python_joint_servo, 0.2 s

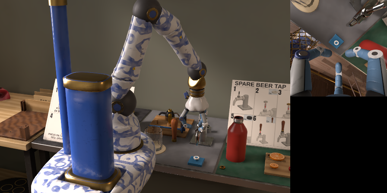R joints 80 11 36 135 -10 33 40, 288 -232 154, 6 -3 -100, 23 -97 4, 37, tips 0 -27 132, 23 13 132, -23 13 132. Torso joints 582. Base. Camera -1066 -548 786, 87 35 -34, 37 -93 -1
arm.servo_j([1.390, 0.197, 0.621, 2.352, -0.171, 0.576, 0.695])
arm.gripper.move(0.037)
arm.move_thumb(0.000, -0.027, 0.132)
arm.move_index(0.023, 0.013, 0.132)
arm.move_middle(-0.023, 0.013, 0.132)
torso.move(0.582)
base.move(0.000, 0.000, 0.000)

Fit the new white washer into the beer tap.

arm.servo_j([1.272, 0.354, 0.504, 2.340, -0.356, 0.507, 0.854])
arm.move_index(0.023, 0.014, 0.132)
arm.move_middle(-0.023, 0.014, 0.132)
